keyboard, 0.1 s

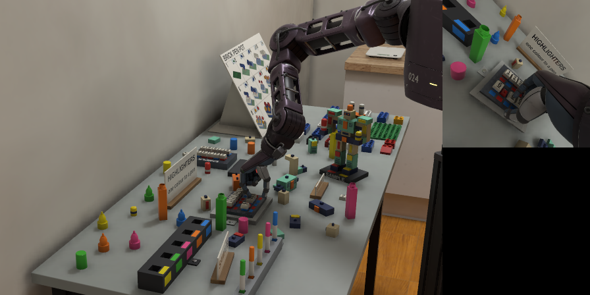R 92 689 1538, 12 99 -5, -93 13 35, 16, tips 13 18 105, 13 57 104, 6 37 62, -8 33 56, -18 33 50. Base. Camera 1519, 0 35 94, 100 -1 0

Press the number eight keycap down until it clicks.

> f2 z2 index -1 1 0
